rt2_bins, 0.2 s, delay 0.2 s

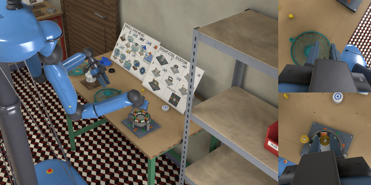R 538 -346 117, 53 31 -79, 49 -87 -1, 26. L 495 -19 136, 20 -51 -84, -93 -36 0, 30. Base. Camera -511 -1648 1403, 50 64 -57, 79 -62 0

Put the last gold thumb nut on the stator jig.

0 124 114 128 130 124 155 254 128 128 128 128 128 128 174 128 128 128
